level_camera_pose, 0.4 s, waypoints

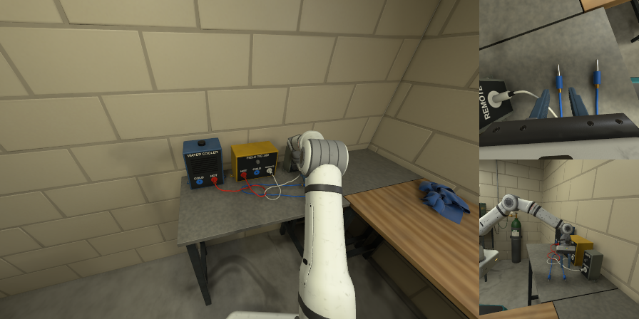R 353 558 686, 37 93 1, 1 0 -100, 34. Base. Camera 1488, 0 54 84, 100 0 0
R588640422537593501501500400034 B500500500

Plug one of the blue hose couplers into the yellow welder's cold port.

R593653422537593501500500400034
